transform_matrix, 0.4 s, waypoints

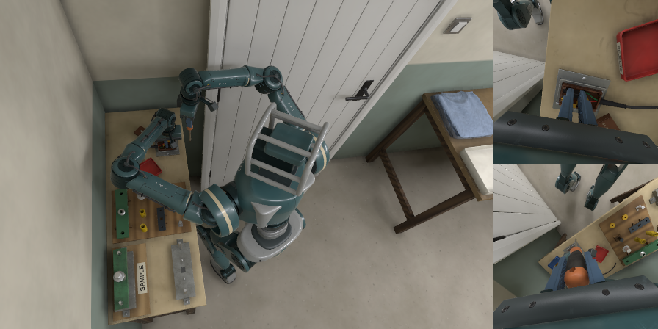R 382 100 303, -1 1 -100, -68 74 1, 33. L 474 155 36, 0 0 -100, 43 90 0, 11. Base. Camera -208 466 1307, 29 -38 -88, -59 -79 15
right matrix: -0.736 -0.676 -0.007 0.382 -0.677 0.736 0.010 0.100 -0.002 0.012 -1.000 0.303; gripper: 0.033
left matrix: -0.904 0.428 -0.003 0.474 0.428 0.904 -0.002 0.155 0.002 -0.003 -1.000 0.036; gripper: 0.011
base: 0.000 0.000 0.000

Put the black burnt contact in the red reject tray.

right matrix: -0.736 -0.677 -0.007 0.382 -0.677 0.736 0.010 0.100 -0.002 0.012 -1.000 0.303; gripper: 0.000
left matrix: -0.904 0.428 -0.003 0.474 0.428 0.904 -0.002 0.155 0.001 -0.003 -1.000 0.041; gripper: 0.000
